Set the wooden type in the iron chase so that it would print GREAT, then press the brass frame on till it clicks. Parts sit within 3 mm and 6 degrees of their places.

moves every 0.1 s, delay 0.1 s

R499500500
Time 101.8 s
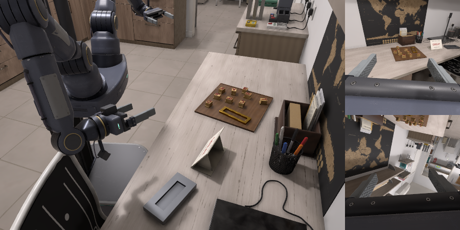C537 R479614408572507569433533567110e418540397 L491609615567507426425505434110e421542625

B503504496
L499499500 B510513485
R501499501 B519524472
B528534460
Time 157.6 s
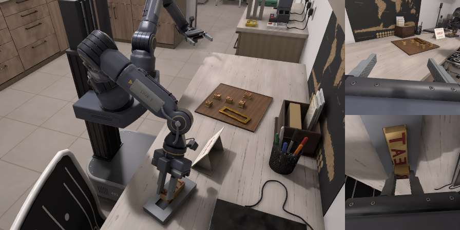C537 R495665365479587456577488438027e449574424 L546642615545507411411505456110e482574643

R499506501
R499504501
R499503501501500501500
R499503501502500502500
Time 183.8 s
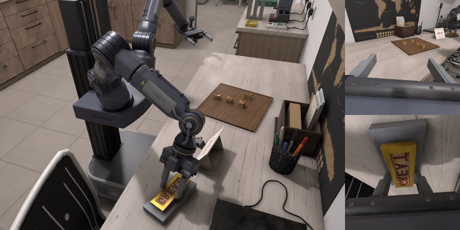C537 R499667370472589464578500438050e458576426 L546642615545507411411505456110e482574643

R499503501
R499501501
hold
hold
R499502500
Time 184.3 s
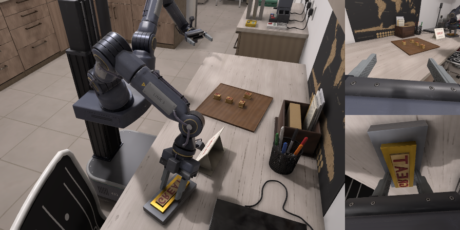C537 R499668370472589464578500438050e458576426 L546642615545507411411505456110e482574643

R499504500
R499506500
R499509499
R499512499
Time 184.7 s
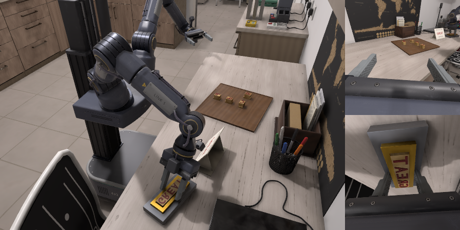C537 R499668370471589464578500438050e459577425 L546642615545507411411505456110e482574643

R498514499
R498516499
R498517499
R498517499
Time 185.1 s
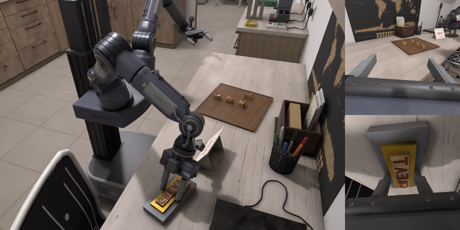C537 R499669370471588463578499438050e459577425 L546642616545507411411505456110e482574643

R498518499
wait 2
R498511500
R499506500
R500501501e495501497
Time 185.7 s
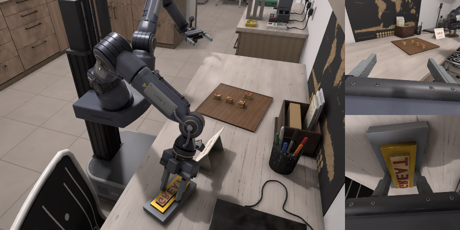C537 R499669370471588463578499438050e459577426 L546642615545507411411505456110e482574643

R500498501e495500497
R500497501e498499499
hold
hold
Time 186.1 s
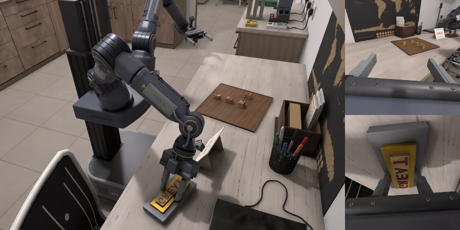C537 R499669370472589463578499438050e458577425 L546641615545507411411505456110e482574643

R500498501501500499517
hold
hold
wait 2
R499499501501500500500
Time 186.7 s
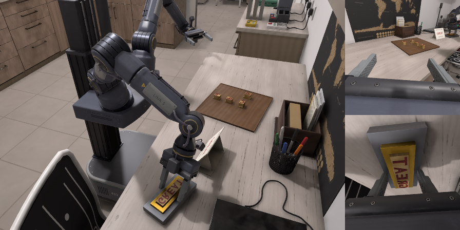C537 R500668370472589464578499438067e457576425 L546642615545507411411505456110e482574643

R498499500
R498497500
R499491501
R501484502
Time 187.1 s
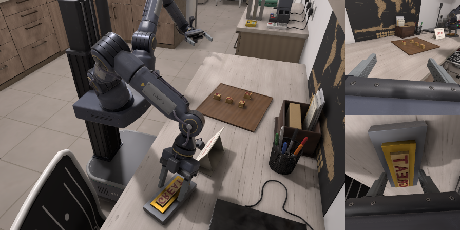C537 R499667370472589464578500438067e457576426 L546642615545507411411505456110e482574643

R503475504
R504467507
R506464510
R508464511
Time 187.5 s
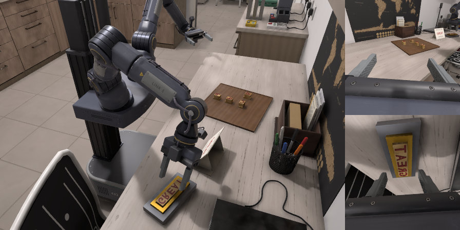C537 R502654373472589464578499438067e455571429 L546642615545507411411505456110e482574643

R507472510
R505481507
R503490504
hold
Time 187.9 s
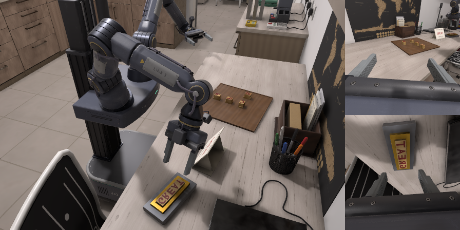C537 R504645376472589464578499438067e455568432 L546642615545507411411505456110e482574643

hold
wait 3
R498500500
hold
hold
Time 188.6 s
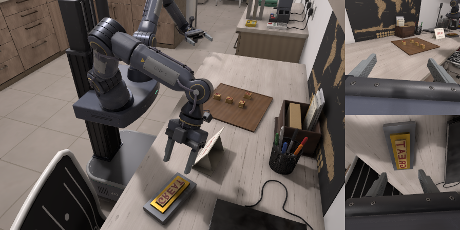C537 R504645376472589464578500438067e455568432 L546642615545507411411505456110e482574643

hold
hold
hold
hold
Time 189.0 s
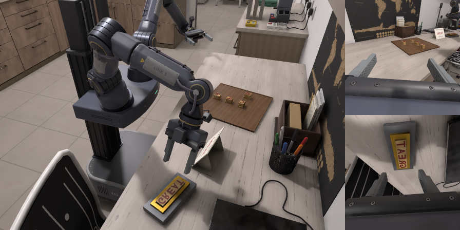C537 R504645376472589464578500438067e455568432 L546642615545507411411505456110e482574643

hold
hold
hold
hold
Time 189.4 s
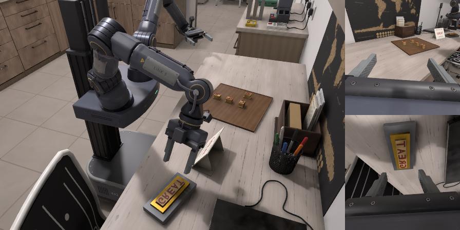C537 R504645376472589464578500438067e455568432 L546642615545507411411505456110e482574643

done
